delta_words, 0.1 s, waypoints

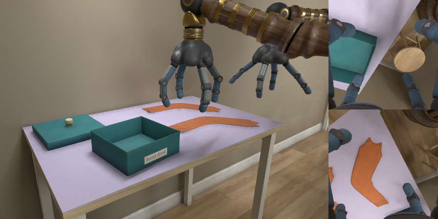R 411 211 935, 0 100 0, -62 0 -78, 144, tips 0 -85 179, 146 0 157, 0 78 179, -146 0 157. L 85 195 719, 0 100 -1, 94 0 34, 143, tips 0 85 179, 77 0 179, 0 -77 179, -77 0 179. Base. Camera 374, 0 30 95, 100 -1 0

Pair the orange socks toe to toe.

R right 4 down 2 away 7 ccw 2 close 10t500505500i500500500m500492500r500500500 L right 4 down 5 away 21 cw 3 close 11t500494500i492500500m500508500r508500500 B500500500
